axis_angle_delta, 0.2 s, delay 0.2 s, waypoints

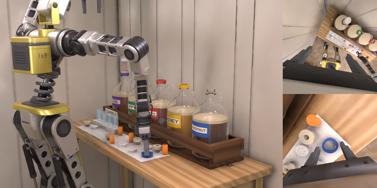R 190 -464 35, 6 -7 -100, -78 -62 0, 66. L 427 123 671, 0 0 -100, 0 -100 0, 110. Base. Camera -1051 -1481 589, 75 63 -18, 64 -77 -1

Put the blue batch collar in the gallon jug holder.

right position: 0.0 -0.1 -1.2
left position: 0.0 -0.1 0.0
base: -0.1 0.0 0.0
